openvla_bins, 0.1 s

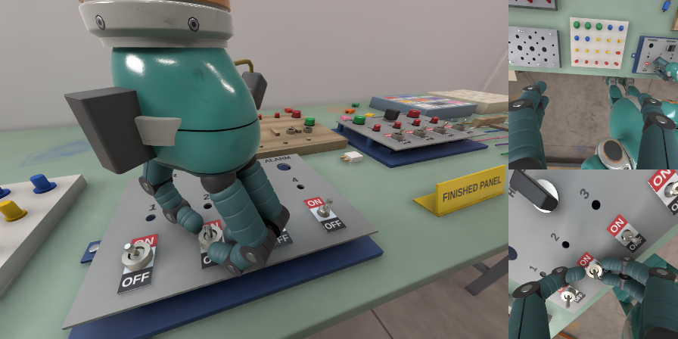R -40 63 168, 0 83 55, 87 27 -41, 20, tips 0 -19 129, 12 18 131, -12 18 131. L -360 -176 -110, 0 84 55, 95 -16 26, 126, tips 0 75 145, 12 -74 147, -12 -74 147. Base. Head -18 33. Camera 183, 0 -84 -55

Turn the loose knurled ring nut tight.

128 127 128 129 123 125 40 128 128 128 128 128 128 128 128 128 128 128 128 128 128 128 255 128 128 128 128 128 128 128 128 128 128 128 128 128 128
